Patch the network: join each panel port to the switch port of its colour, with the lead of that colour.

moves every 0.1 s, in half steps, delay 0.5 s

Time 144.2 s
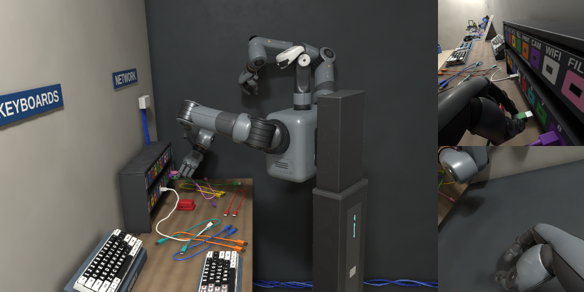C514 R542549713541574553415509552010t525528624i525564624m506544575r487540567e625516710 L454636671446584502504500600000t526462623i525437625m506457575r487460567e474556622

L493498503489502494500e511496516
L489500502485500493500
L489500504483502493500e516500523
L489500502483502493500
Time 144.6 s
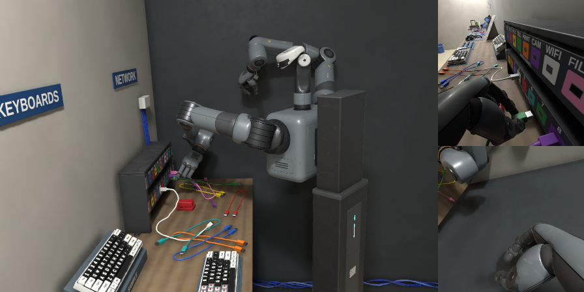C514 R542549713541574553415509552010t525528624i525564624m506544575r487540567e625516710 L454636671446584502503500600000t526462623i525437625m506457575r487460567e474557622

L489498504485502493500
L489500502489502496500
L490500500
L492500499
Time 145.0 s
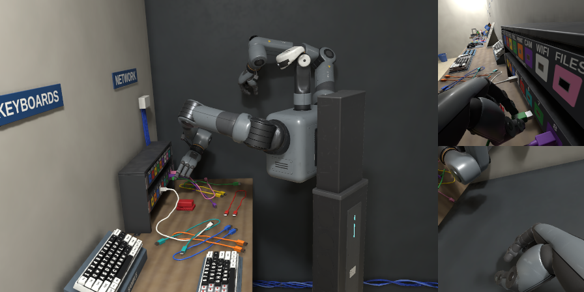C514 R542549713541574553415509552010t525528624i525564624m506544575r487540567e625516710 L452636672449586495504509600000t526462623i525437625m506457575r487460567e476557625

L492500501
L490500500
L490500500
hold
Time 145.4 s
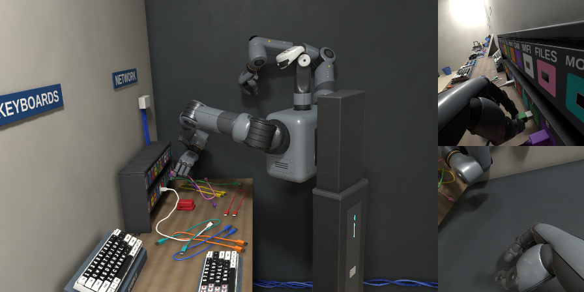C514 R542549713541574553415509552010t525528624i525564624m506544575r487540567e625516710 L450636672453587487506518598000t526462623i525437625m506457575r487460567e479558629

hold
hold
L488502500
L486502501
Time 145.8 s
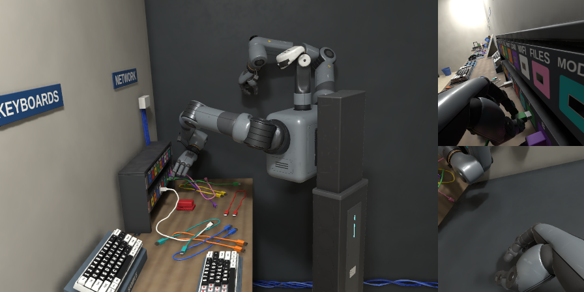C514 R542549712541574553415509552010t525528624i525564624m506544575r487540567e625516710 L448636672453587487506518598000t526462623i525437625m506457575r487460567e479559629

L486502499
L490502500
hold
hold
Lt501506500i500499499
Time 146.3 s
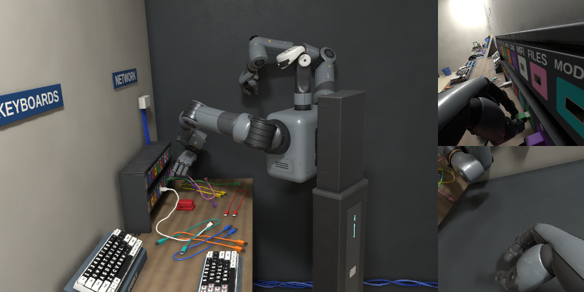C514 R543549712540574553415509552010t525528624i525564624m506544575r487540567e625516710 L447636672453587487506518598000t526462623i525437625m506457575r487460567e479559629

Lt501511500i500497499
Lt502514500i501496499
Lt500507500i500498499
Lt499500501i500501500
Lt498496501i500503500
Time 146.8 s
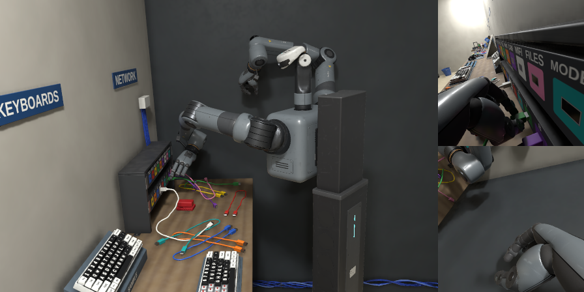C514 R543549712540574553415509552010t525528624i525564624m506544575r487540567e625516710 L447636672453587487506518598000t525462623i525437625m506457575r487460567e479559629

Lt498493501
hold
Lt500499500i500501501
Lt501502500i500502501
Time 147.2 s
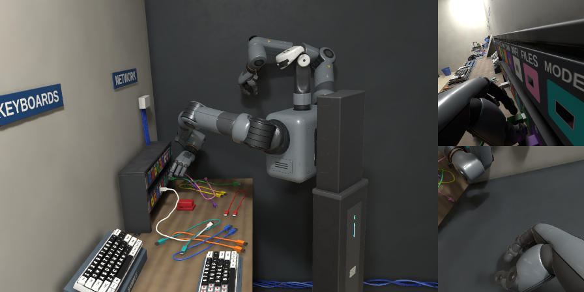C514 R542549712541574554415509552010t525528624i525564624m506544575r487540567e625516710 L446636672452587487506518598010t527471622i525433624m506457575r487460567e479559629

Li500503501
Li500503500
Li500503499
L505500497506500501500i500501498
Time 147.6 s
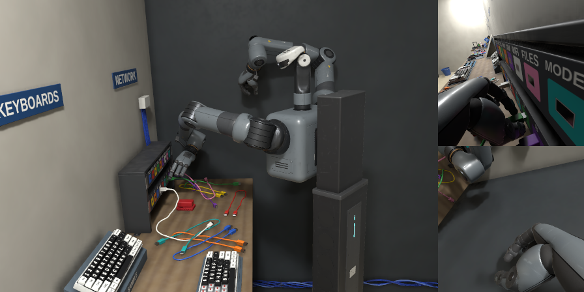C514 R542549713541574553415509552010t525528624i525564624m506544575r487540567e625516710 L446636672452587487506518598004t525466624i525435624m506457575r487460567e479559629

L511502494513502504500i500497499
L516502493517504507500i500496499
L516502493517504507500i500498500
L516502493517502507500t500500499
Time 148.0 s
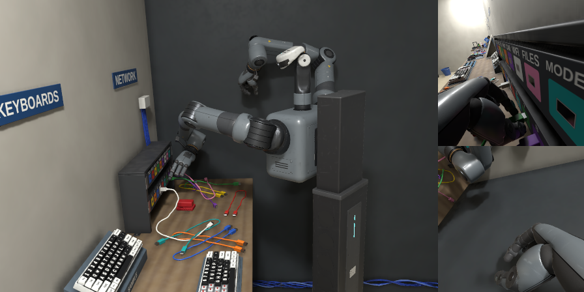C514 R542549712541574553415509552010t525528624i525564624m506544575r487540567e625516710 L446636672452587487506518598005t525468624i525436626m506457575r487460567e479559629

L518504493515502507500t500500498i500501500
L511504494511502504500i500501501
hold
Lt500499500i500501500
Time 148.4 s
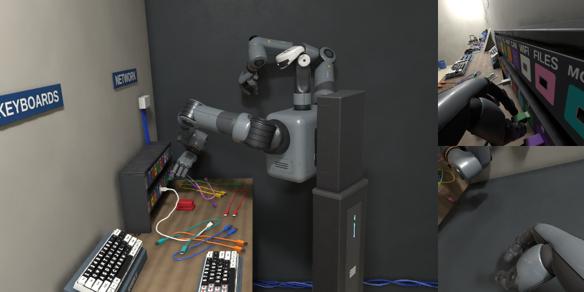C514 R542549713541574553415509552010t525528624i525564624m506544575r487540567e625516710 L448637672450586495507511599006t526468624i525435624m506457575r487460567e477556626

Lt500498501
Lt500497502
L501500504t500497502
L501502506
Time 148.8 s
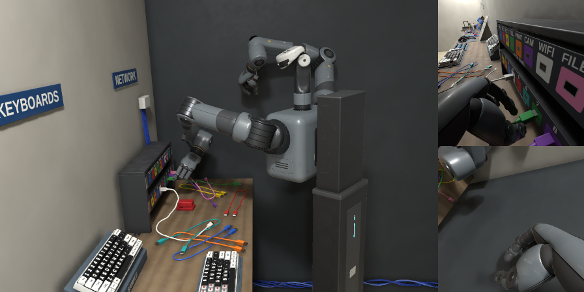C514 R542549713541574553415509552010t525528624i525564624m506544575r487540567e625516710 L451637671446584504509501600006t526469623i525435624m506457575r487460567e475554622

L501502506t500499500
Lt500501499
L500500500t500503499
Lt500504499
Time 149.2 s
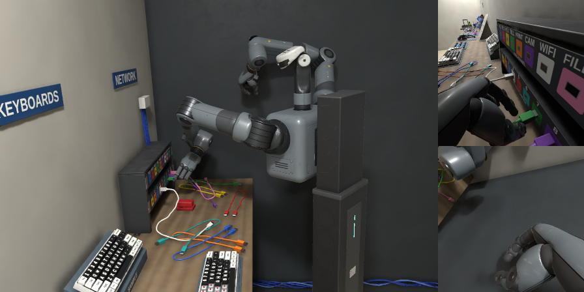C514 R542549713541574553415509552010t525528624i525564624m506544575r487540567e625516710 L451637671446584505509500600005t525468624i525436624m506457575r487460567e475554622

Lt500504500
hold
Lt500491500i499511498
hold
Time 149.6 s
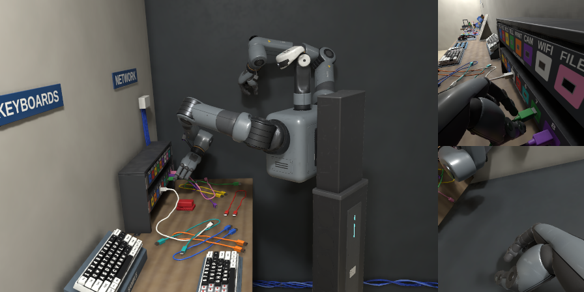C514 R542549713541574553415509552010t525528624i525564624m506544575r487540567e625516710 L451638672446584505509500600004t525467624i525436624m506457575r487460567e475554623

Li499511498
Lt500493499i499511497
Lt500490498i499511497
Lt500486497i499512496
